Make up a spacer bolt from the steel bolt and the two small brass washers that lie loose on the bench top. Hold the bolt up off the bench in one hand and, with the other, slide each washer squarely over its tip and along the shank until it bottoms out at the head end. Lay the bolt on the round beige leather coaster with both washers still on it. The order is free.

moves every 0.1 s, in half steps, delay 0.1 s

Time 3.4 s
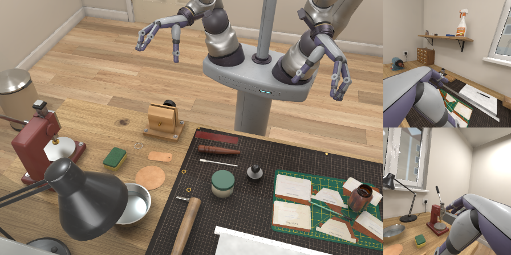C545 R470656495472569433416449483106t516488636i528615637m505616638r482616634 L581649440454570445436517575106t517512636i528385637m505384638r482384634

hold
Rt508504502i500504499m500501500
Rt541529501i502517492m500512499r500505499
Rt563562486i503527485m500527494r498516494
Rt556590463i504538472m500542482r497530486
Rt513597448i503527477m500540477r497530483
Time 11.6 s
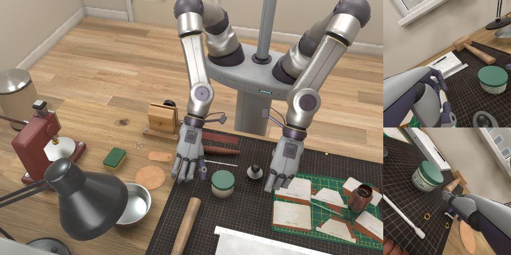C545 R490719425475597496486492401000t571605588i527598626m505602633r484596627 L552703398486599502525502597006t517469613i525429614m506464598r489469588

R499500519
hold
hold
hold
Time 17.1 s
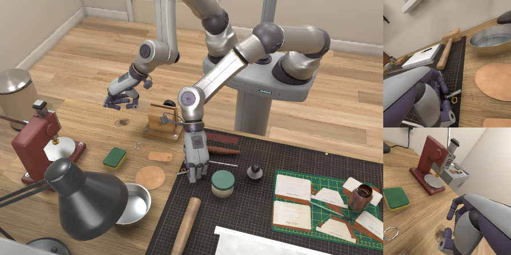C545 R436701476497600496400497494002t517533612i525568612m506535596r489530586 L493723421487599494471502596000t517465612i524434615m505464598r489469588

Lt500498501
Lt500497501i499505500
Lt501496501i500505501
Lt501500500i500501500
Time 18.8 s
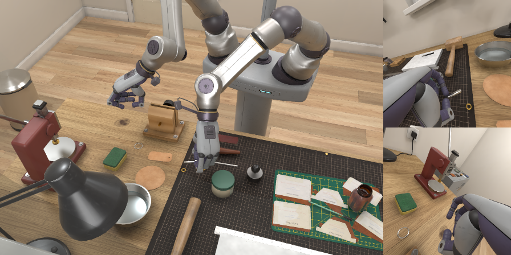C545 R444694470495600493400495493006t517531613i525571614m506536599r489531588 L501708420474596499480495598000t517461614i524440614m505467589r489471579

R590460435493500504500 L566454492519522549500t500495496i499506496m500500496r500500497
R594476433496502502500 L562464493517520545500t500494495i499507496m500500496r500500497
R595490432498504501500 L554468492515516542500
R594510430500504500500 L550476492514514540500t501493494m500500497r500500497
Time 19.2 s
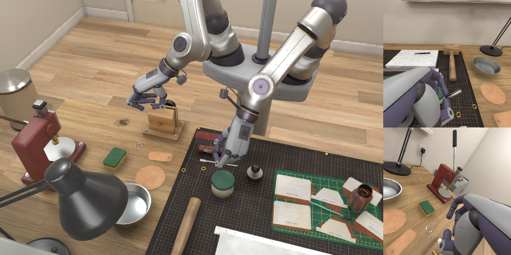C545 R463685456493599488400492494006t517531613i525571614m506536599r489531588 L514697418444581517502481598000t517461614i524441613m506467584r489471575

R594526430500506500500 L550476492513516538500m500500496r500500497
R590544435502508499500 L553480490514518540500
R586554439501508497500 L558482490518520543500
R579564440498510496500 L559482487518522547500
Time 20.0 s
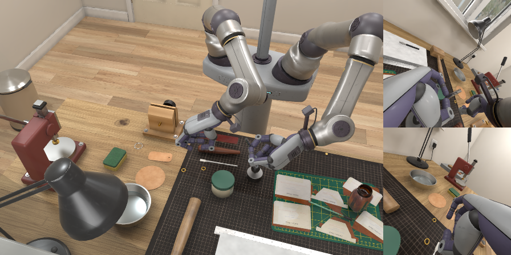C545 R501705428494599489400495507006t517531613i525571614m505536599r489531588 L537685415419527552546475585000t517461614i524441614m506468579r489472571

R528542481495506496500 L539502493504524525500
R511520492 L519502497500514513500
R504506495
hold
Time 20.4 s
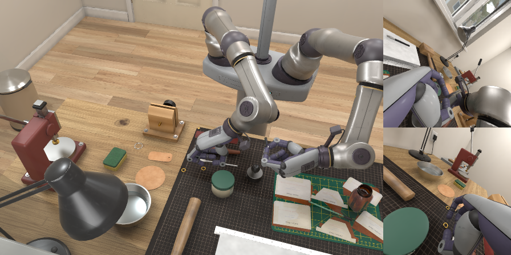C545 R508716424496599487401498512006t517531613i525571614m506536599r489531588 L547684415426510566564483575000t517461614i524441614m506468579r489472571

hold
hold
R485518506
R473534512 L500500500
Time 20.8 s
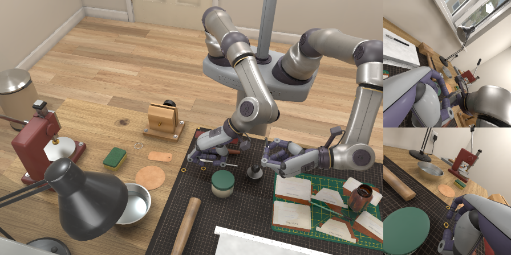C545 R508715423497599486401498512006t517531613i525571614m505536599r489531588 L547684415426509567565483574000t517461614i524441614m506468579r489472571

R478534509 Lt500493493i500506497m500501499
R493524504
R500514500
hold
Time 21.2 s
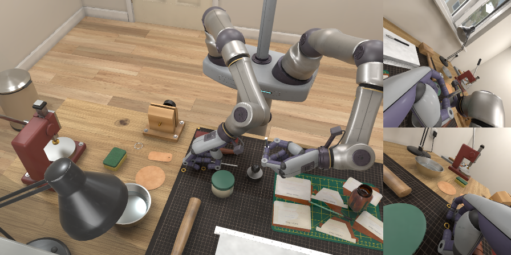C545 R504722425497599486401498512006t517531613i525571614m506536599r489531588 L547684415426509567565483574000t517460614i524441614m505468579r489472571

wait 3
R500506500
Rt500500501
hold
hold
R498508501t500499502
hold
Lt499493493i499506498
Rt501499502
hold
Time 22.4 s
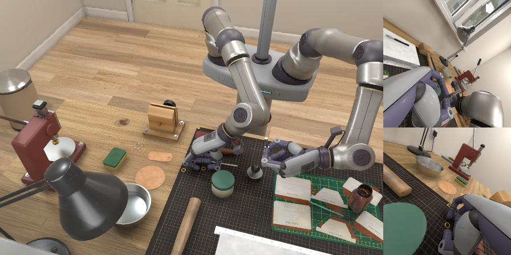C545 R504722425497599486401498512006t517531613i525571614m505536599r489531588 L547684415426510567565483574000t517460614i524441614m505468578r489472571

R498504501
R498502501
R498504501
R498506501
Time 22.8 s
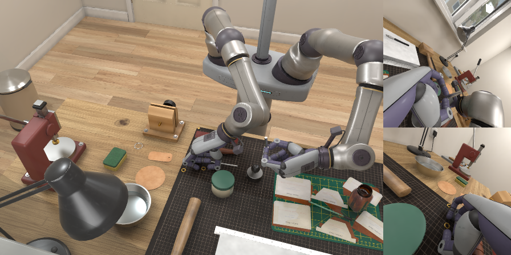C545 R504722425497599486401498512007t517530614i525571614m505536599r489531588 L547684415426510567565483574000t516460614i524440615m506468578r489472571

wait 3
Rt500501500
hold
hold
Rt500505500i500495500
hold
Ri500495500
Rt500503500i500495500
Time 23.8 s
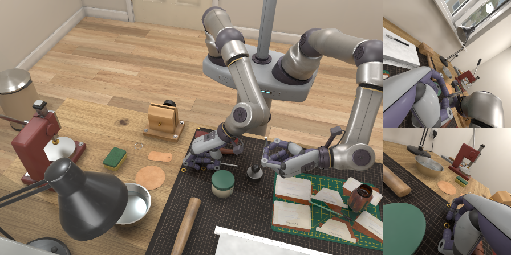C545 R504722425497599486401498512002t518533613i525568614m506536599r489531588 L547684415426510567565483574000t516460614i524440615m505468578r489472571

Ri500495500
Rt500502500i500495500
Rt500503500i500495500
Rt500504500i500495500
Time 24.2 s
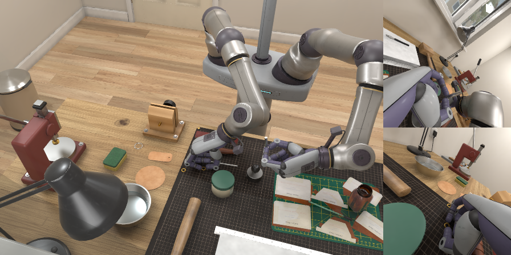C545 R504722425497599486401498512000t518536613i524562614m506536599r489531588 L547684415426510567565483574000t516460614i524440615m506468578r489472571

Rt500501499i500499499m500500499r500500499
Rt500503498i500498497m500499496r500499496
Ri500497497m500498495r500498495
Rm500498495r500499495
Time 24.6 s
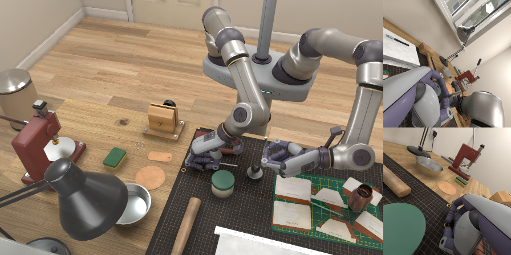C545 R504722425496599486401498512000t518536613i524561614m505536598r489530587 L547684415426510567565483574000t516460614i524440615m505468578r489472571

Rm500498495r500499495
Rm500498495r500499495
Rm500498495r500499495
R498498501m500498495r500499495
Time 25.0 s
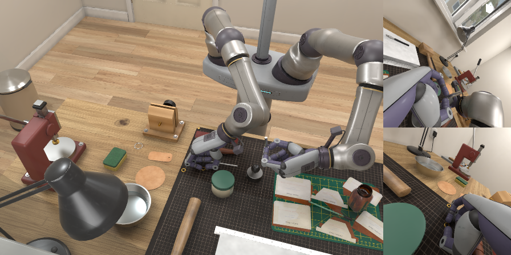C545 R504722425496599486401498512000t518537613i524562614m505533591r489529581 L547684415426510567565483574000t516460614i524440615m506468578r489472571

R498484501m500499495r500499495
R504462500500494500500m500499495r500499495
R512442498501484502500m500499495r500500495
R520430496499470503500 L490500503
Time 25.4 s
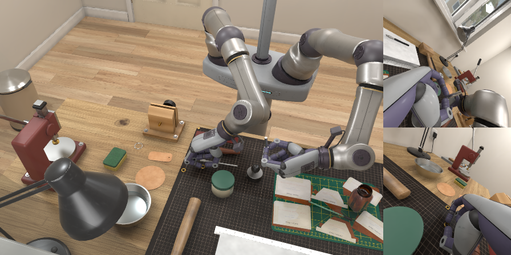C545 R504718425497599486401498510000t518538613i524562615m505531585r489527575 L547684415426510567565483574000t516460614i524440615m505468578r489472571

R532428497496454502500i500495497m500500497r500501497 L475502509
R538428500494444501500 L466504513
R543432500493442499500m500501498r500500499 L470504511
R544432502492442497500 L479502507
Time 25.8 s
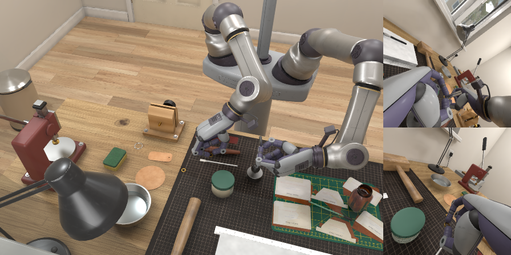C545 R511703425499599483402496478000t518538613i524562615m506531581r489528571 L542685416426509567565483574000t516460614i524440615m505468578r489472571

R544432502489444497500
R544430502486444494500
R547428503483444493500 Lt502493493
R544434502484450495500
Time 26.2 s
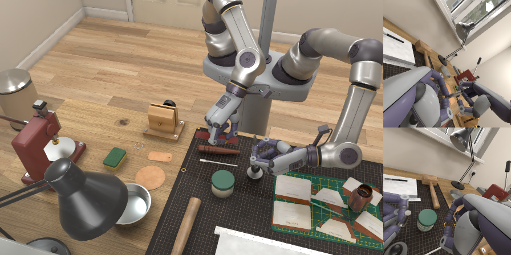C545 R521687425509597477421493440000t518538613i524562615m506532580r489528570 L539685417426509567565483574000t516460614i524440615m505468578r489472571

R538450498486460496500
R531468490491472496500
R527488483
R521500484497496499500
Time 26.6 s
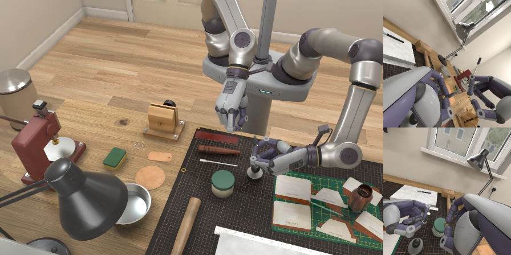C545 R530676424519594472443488419000t518538613i524562615m506532580r489528570 L539685417426510567565483574000t517460614i524440615m505468578r489472571

R510502493 Lt500495495i500505498
R501500497499500498500 Lt500498497i500503498
Lm500500501
R500500500 Li500504497
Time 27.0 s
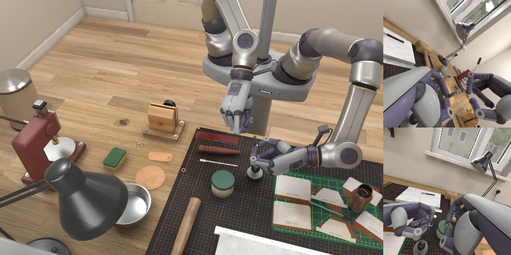C545 R533676422520594472444487418000t518538613i524562615m505532580r489528570 L540685417426510567565483574000t517460614i524439616m505468578r489472571

hold
hold
hold
hold
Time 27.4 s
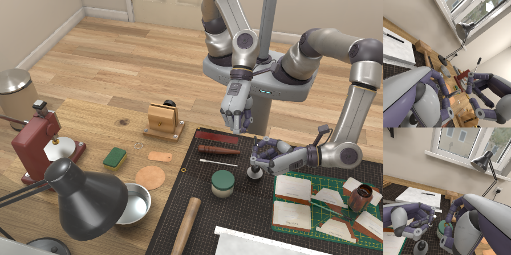C545 R533676422521594471444487418000t518538613i524562615m505532580r489528570 L540685417426510567565483574000t517460613i524439615m505468579r489472571

hold
R504490491505500506500
R510480481510500511500
R523482474515498515500
R526490473517498516500
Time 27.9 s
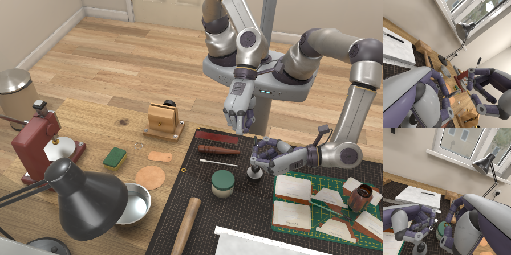C545 R534673420516596476445489417000t518538613i524562615m505532580r489528570 L540685417426510566565483574000t517460613i524439615m506468579r489472571

R531498477514498513500
R524502485509498509500
R514506493
R505506497501500502500
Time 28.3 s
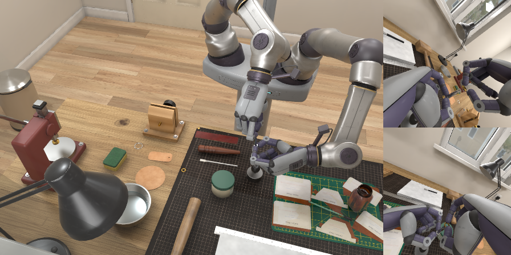C545 R540673416508599486447492416000t518538613i524562615m506532580r489528570 L540685417426510567565483574000t517460613i524439615m506468579r489472571

R500504500
R498506501
hold
R497504499
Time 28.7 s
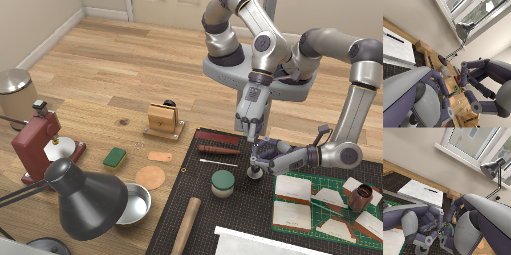C545 R540674416508599486447492416000t518538613i524562615m505532580r489528570 L540685417426510567565483574000t517460613i524439615m506468579r489472571

R498504501
R498504501
R498502501
hold
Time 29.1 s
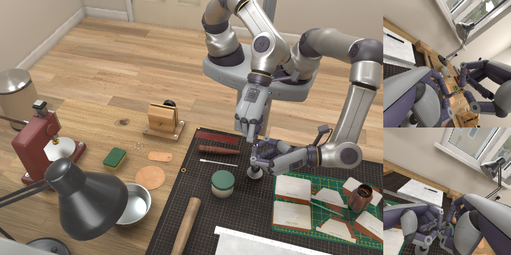C545 R539675416508599486447492416000t518538613i524562615m505532580r489528570 L540685417426510567565483574000t517460613i524439615m505468579r489472571

R500504500
R500504500
Lt499498497i499505498m500500501
R501504502 Lt500497496i500506497
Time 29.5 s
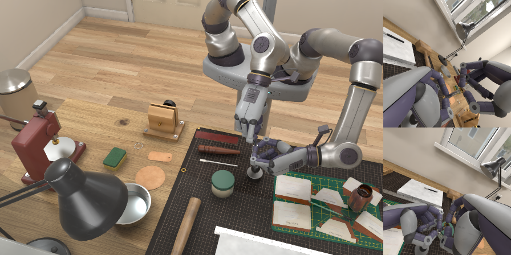C545 R539675416508599485447492416000t518538613i524562615m506532580r489528570 L540685417426509567565483574000t517460613i524439615m505468579r489472571

Lt500496496m500499500
R500504500 Lt500495496i499507496
Li499508495m500500499
Lt501494495
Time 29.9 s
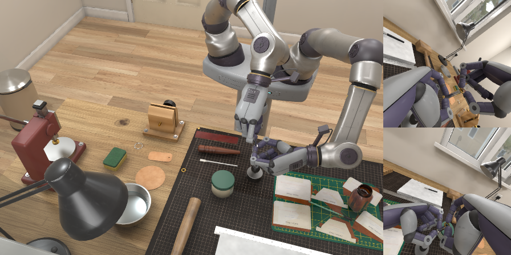C545 R539676416508599486447492416000t518538613i524562615m505532580r489528570 L540685417426509567565483574000t516460613i524440615m505468579r489472571

hold
hold
hold
R500502500495500498500
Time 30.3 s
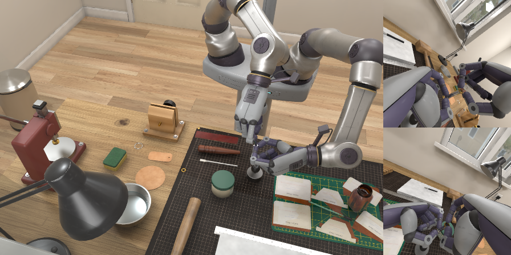C545 R539676416508599486447492416000t518538613i524562615m506532580r489528570 L539685417426509567565483574000t517460614i524440614m506468579r489472571

R501502502489502497500
R501504502488502490500
R502508499491500482500t500500499i500495496m500500499
R499508498491500482500
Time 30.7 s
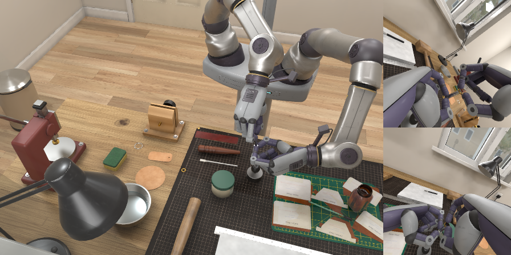C545 R540676416513597479446489417000t518538612i524562615m505532580r489528570 L540685417426509567565483574000t517460614i524441614m506468579r489472571

R500508500492500484500
R501510502493500488500
R500514500496500493500
R502516499
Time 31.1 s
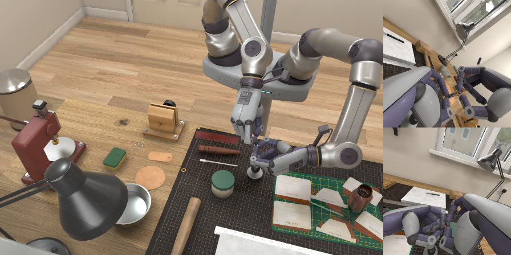C545 R540678416523594474444490417000t518537612i524561614m506532579r489528570 L540685417426509567565483574000t516460614i524441614m505468579r489472571

R504518498
R504516498
R502512499
R502508499
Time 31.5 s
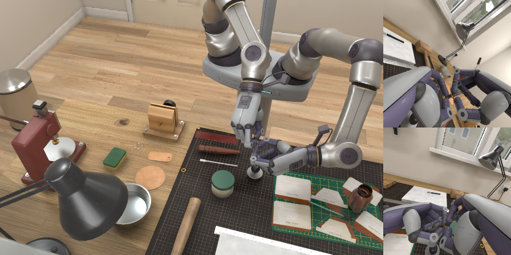C545 R541682416523593473444490417000t518537612i524561614m505532579r489528570 L540685417426509567565483574000t516460614i524441614m505468579r489472571

R500506500 Lt501493494i500506497
R500506500
hold
hold
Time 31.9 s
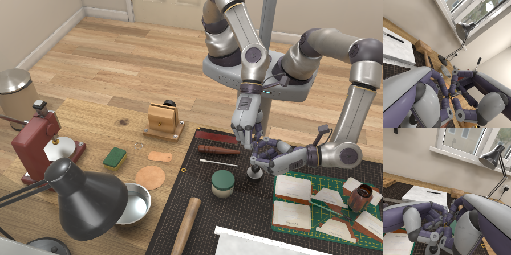C545 R541683415523594473445490417000t518537612i524561614m506532579r489528570 L540685417426510567565483574000t516460614i524441614m505468579r489472571

hold
hold
Rt500501500i500498499
Rt500499500i500500499
Ri500501500
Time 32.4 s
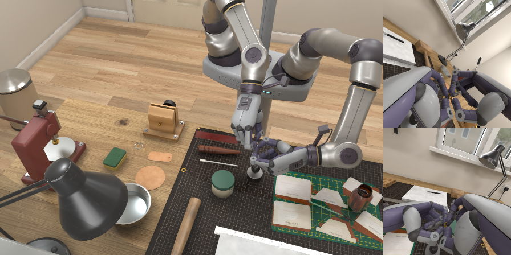C545 R541683415523594473445490417000t518537613i524561614m506532579r489528570 L540685417426509567565483574000t516460614i524441614m506468579r489472571

Rt500498501i500502500
Rt500497500i500503500
Rt500497500i500503500
Rt500495500i501509500m500501508r500500507
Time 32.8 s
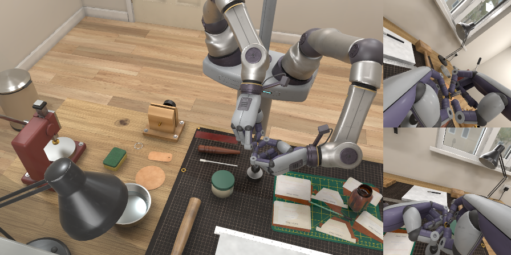C545 R541683415523594473445490417000t518534613i524564614m505532579r489528570 L540685417426510566565483574000t516460614i524441614m505468579r489472571

Rt500497500m500502513r500501510
Ri501505500m500503515r500502511
Rm500503510r500502510
R493494504m500503507r500502508
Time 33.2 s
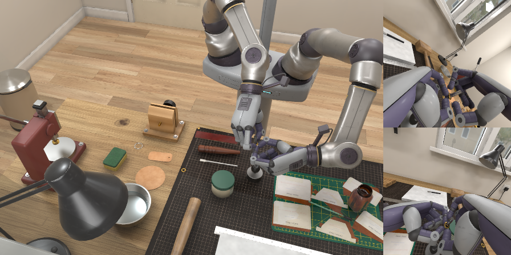C545 R541683415523594473445490417005t518531613i525571614m506534592r489529581 L540685417426510567565483574000t516460614i524441614m506468579r489472571

R479486511m500502504
R458496515502504499500m500501503r500501503
R437520517507512501500
R421546517513522502500
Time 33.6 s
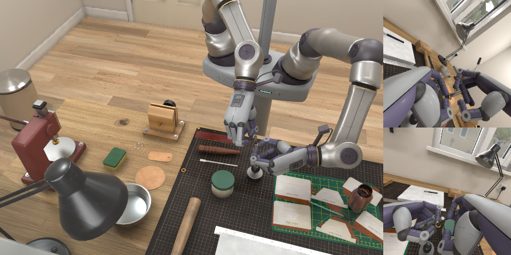C545 R534682418523594474443491419006t518531613i525571614m506536598r489531587 L540685417426509567565483574000t516460614i524441614m506468579r489472571

R413564514514528504500 Lt501493493i500506498
R406576511514532506500
R406580511515532508500
R409578512514532509500
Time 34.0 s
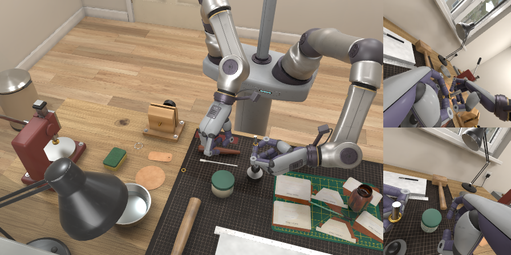C545 R514697421515597480427497432006t518531613i525571614m506536598r489531588 L540685417426510566565483574000t517460614i524440615m506468579r489472571

R413574512513532507500
R426562510510528506500
R446546508505520506500
R469526505503512505500
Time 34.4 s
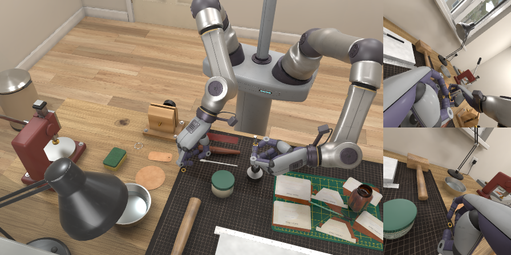C545 R496712424507599486414499450006t518531613i525571614m505536598r489531588 L539685417426510566565483574000t517460614i524440615m505468579r489472571

R488510502
R497502499
hold
hold
hold
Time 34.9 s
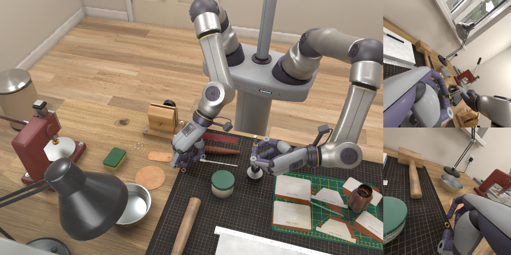C545 R493714424505599487412498453006t518531613i525571614m505536598r489531588 L540685417426510567565483574000t517460614i524440615m506468579r489472571

R487510498500484500500
R475520495500470500500
R471528497499468498500
R478530498499474498500
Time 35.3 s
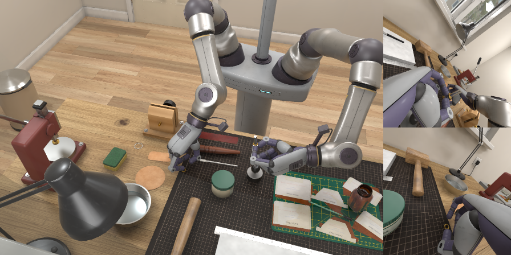C545 R490717423506599487419498441006t518531613i525571614m506536598r489531588 L539685417426510567565483574000t517460614i524440615m506468579r489472571

R487528500500484500500
R496522500
hold
R498506501
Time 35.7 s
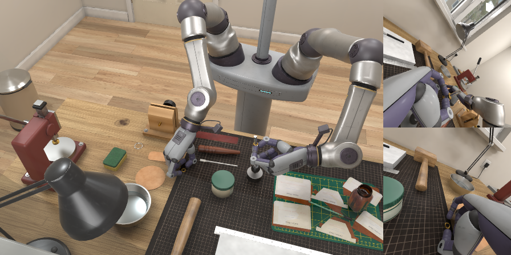C545 R488722423507599488426497433006t518531612i525571614m506536598r489531588 L540685417426510566565483574000t517460614i524440615m505468579r489472571

Rt499500501
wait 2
Rt499505501i499496501
hold
Ri500495500
Rt500503500i500495500
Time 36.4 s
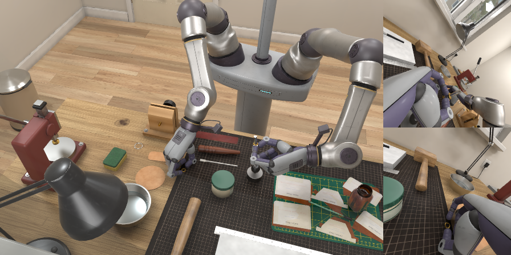C545 R488722423508599488426498433003t517533613i525568615m506536598r489531588 L540685417426510567565483574000t517460614i524440615m505468579r489472571

Ri499495500
Rt500502500i499495500
Rt500503501i500495500
Rt500504501i500495500
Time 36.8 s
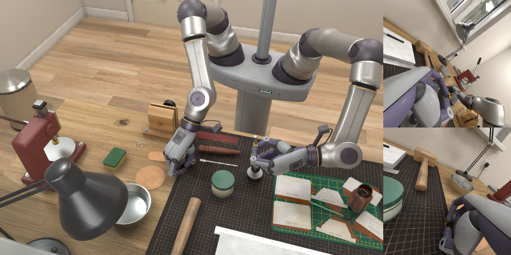C545 R488722423508599488426498433000t517535612i524562614m506536598r489531588 L539685417426510567565483574000t517460614i524440615m505468579r489472571

Rt500501500i500499499
Rt500502499i500498498m500499497r500499497
Rt501503498i500497497m500498495r500498495
Rt501504498i500495497m500498495
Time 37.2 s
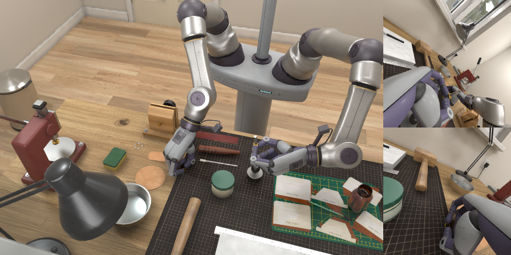C545 R488722423508599488426497433000t517536613i524561614m505536598r489531587 L540685417426510567565483574000t517460614i524440615m506468579r489472571

Rt500503498m500498495r500499495
Rm500498495r500499495
Rm500498495r500499495
Rm500498495r500499495
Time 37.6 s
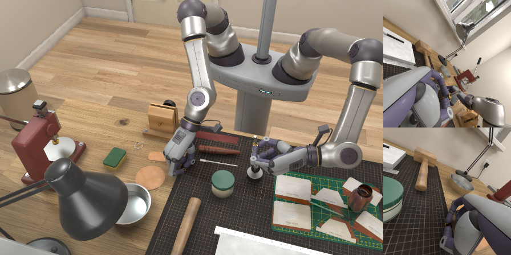C545 R488722423508599488426497433000t517537613i524561614m505533591r489529581 L540685417426510567565483574000t517460614i524440615m505468579r489472571

Rm500499495r500499495
R500500500m500499495r500499495
R500486500m500499495r500500495
R506464499
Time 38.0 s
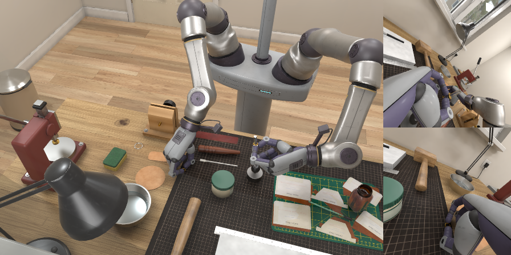C545 R488722423508599488426498433000t517537613i524562615m505532585r489527575 L539685417426510567565483574000t517460614i524440615m506468579r489472571

R518440500501496502500m500500496r500501497
R540424499502492504500
R563416499501488506500t500501499i499495497m500501498
R577416500499486507500t500500499i500496498m500501501r500500501
